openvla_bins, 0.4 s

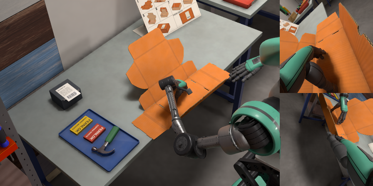R 559 -63 1859, 7 71 70, -99 11 -2, 28, tips 56 104 74, 26 141 100, 4 153 102, -18 145 97, -41 124 84. L 204 22 1866, 7 67 74, -52 66 -55, 95, tips 15 10 123, 21 -106 124, 4 -94 126, -13 -107 122, -28 -103 103. Base. Camera 2140, -6 -71 -70

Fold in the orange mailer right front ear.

104 148 168 128 128 146 77 128 128 128 128 128 128 128 128 128 128 128 128 128 128 128 128 128 128 128 128 128 254 129 127 128 128 128 128 128 120 127 128 128 128 128 128 128 128 128 128
